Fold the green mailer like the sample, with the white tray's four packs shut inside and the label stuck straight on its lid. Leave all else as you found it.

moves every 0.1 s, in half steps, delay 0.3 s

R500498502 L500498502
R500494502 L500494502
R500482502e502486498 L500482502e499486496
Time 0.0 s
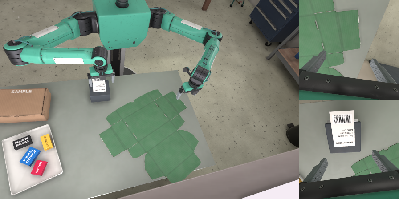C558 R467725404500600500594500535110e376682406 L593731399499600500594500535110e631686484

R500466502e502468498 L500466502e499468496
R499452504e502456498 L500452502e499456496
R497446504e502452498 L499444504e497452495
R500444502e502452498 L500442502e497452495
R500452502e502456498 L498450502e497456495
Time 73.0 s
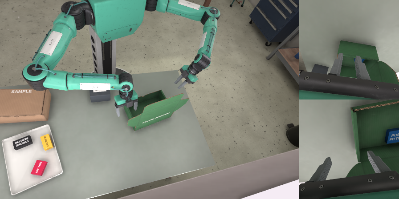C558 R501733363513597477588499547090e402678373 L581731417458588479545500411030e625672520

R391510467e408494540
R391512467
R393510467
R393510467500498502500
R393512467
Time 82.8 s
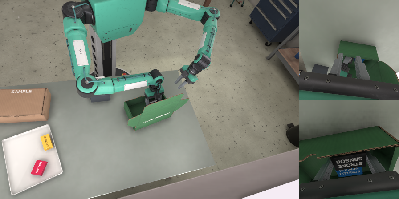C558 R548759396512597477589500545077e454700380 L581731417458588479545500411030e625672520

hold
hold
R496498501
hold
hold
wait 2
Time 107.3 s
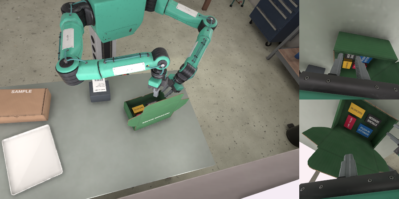C558 R541688370512597478539516591000e446660374 L562744407458588479545500411030e620677503

R523516449497478504500 L500512502
R507510477
L500512502
R498502502498500500500
hold
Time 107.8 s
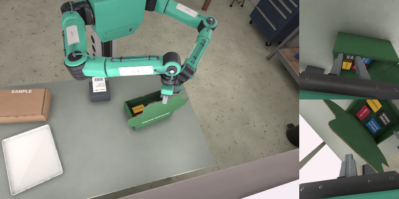C558 R548683357512597478516520597000e453657376 L561745407458588479545500411030e620678503

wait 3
R500498500
hold
R500500500
R500500500
hold
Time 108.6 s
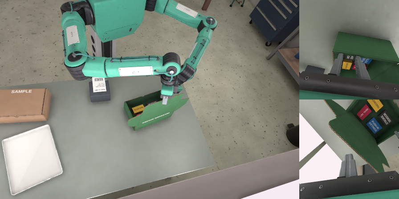C558 R548684357512597477516521596000e453657376 L561745407458588479545500411030e620678503

hold
R498502512
R495506522
R493510525
R489512523
R489510525
R486514528
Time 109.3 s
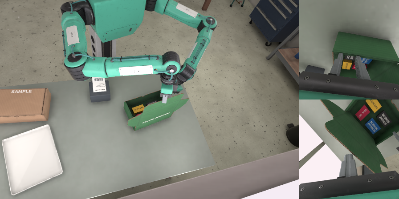C558 R547685360512597477516521596000e452658376 L561745407458588479545500411030e620678503

R483520536e484506496
R478526543
R475540547
R478556545
R480574540
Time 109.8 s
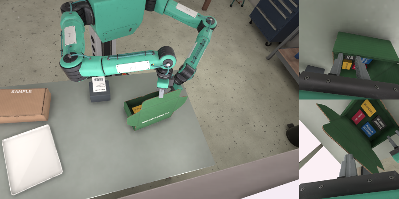C558 R543686369512596476516522596000e447658375 L561745407458588478545500411030e620678503

R484582532
R489578521
R494576511
R500570498
R505560491
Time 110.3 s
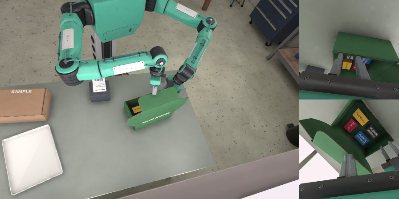C558 R538701379512597477516521596000e443667373 L562745407458588479545500411030e620678503

R505540491e502516500
R500516498
R489472523
R474436543502498498500
R454420528505488493500
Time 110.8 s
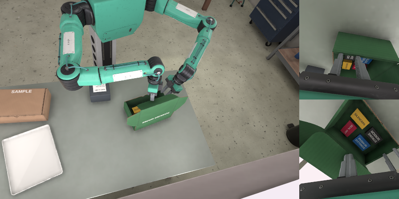C558 R539713377512597477516521596000e442672373 L561745407458588479545500411030e620678503

R436430497510480485500
R419454471513476482500
R411480460513474482500e371520499 L504508503502500498520
R409496453513474482500e368526508 L528484514500500502500
R414502448513474482500e375528517 L556456522497500506500
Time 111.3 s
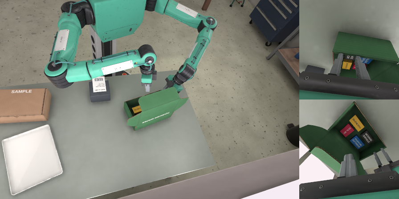C558 R526697380523596484506515599000e426669371 L562745407457588479545500411030e620678503

R428510440513474482500 L573434512495500507500
R443514428513474482540 L576430490497500510500
R459528416513474482540 L575442472497500510500
R470532407513474482540 L576444460497500510500
R478536408511474481520 L575446456497500508500
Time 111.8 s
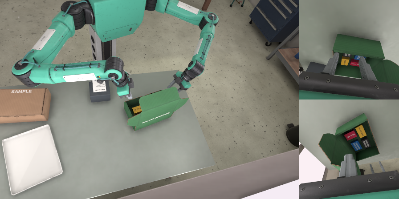C558 R505698365541591503483505598008e396677375 L575734408453585477545501411050e623675511

R483542417511476481500 L571446453497500508500
R500560441511476481500e512522500 L559452439497500508500e476492438
R515572464510476483500e539544493 L544462429495500507500e464496422
R515550482506484489500e535540495 L523478451497500506500e474498442
L506494483
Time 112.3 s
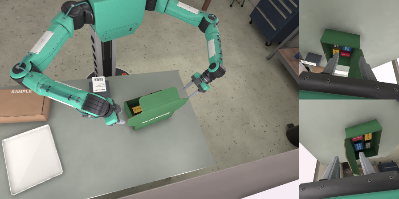C558 R501710342553582524461498592050e394684376 L594721395446580475545502411050e620674503

R501496506
hold
L499498504
hold
L500502498
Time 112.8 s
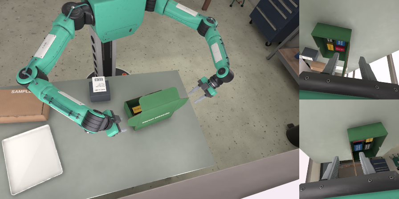C558 R503716340555578529455498589050e397689376 L597718389444579474545502411050e617673497

R500498502
hold
hold
R518502517496502499490 L477504493496500497490
R537508527494502499480 L454512482492500497480
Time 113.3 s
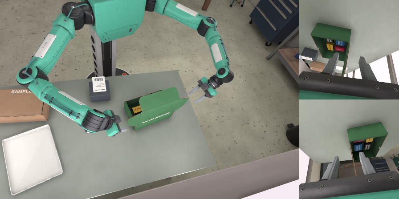C558 R503716340555578529455498589050e397689376 L598718388444579474545502411050e617674496

R548512531 L444516478
R545512526498500500500 L454516482
R528508518 L473508488
hold
R499498504 L497496504
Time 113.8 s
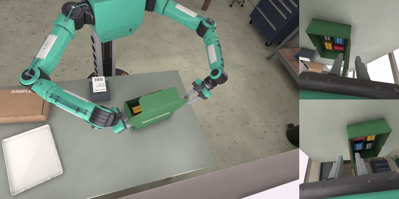C558 R511719345555579527456501590030e401691375 L588722384445579471545499411030e616676494

R499498504500500500470 L497498504500500500470
hold
hold
hold
hold
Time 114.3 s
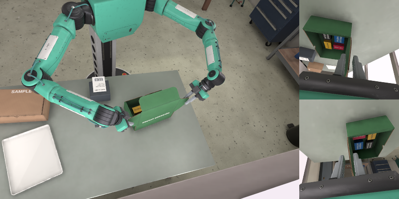C558 R513719346555579527456501590003e402691375 L587722383445579472545499411002e615676493

hold
R500500502500504500500 L499500504498498498500
R497500508498516500500 L497500510496486497500e511490522
R492500515496530497500 L492500517494472497500
R491500523494536497500 L489500521492464497500
R491500523496538497500 L489500521494462497500
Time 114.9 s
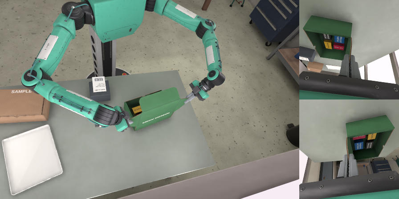C558 R513719346557579524459502591002e400691376 L586722384446579469548499412002e616675495

R493500521498538498500e466490510 L487500518494462499500
R495500520496538497500 L488502516494462499500
R497500522496538497500 L486502516494464499500
R497502522498538498500 L486502516494464499500e507472523
R499502522498536498500 L484502516494464499500e504464517
